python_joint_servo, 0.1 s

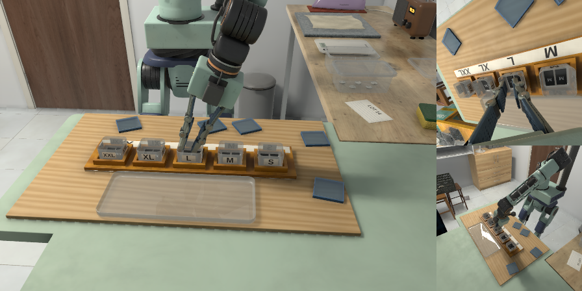R joints -51 58 -49 94 25 51 3, 530 58 67, -3 -37 -93, 6 92 -37, 18. Torso joints 395. Base. Camera 1174 122 492, -83 0 -56, 0 100 0
arm.servo_j([-0.886, 1.020, -0.851, 1.642, 0.441, 0.893, 0.047])
arm.gripper.move(0.018)
torso.move(0.395)
base.move(0.000, 0.000, 0.000)

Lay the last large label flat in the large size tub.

arm.servo_j([-0.917, 1.000, -0.887, 1.629, 0.439, 0.941, 0.050])
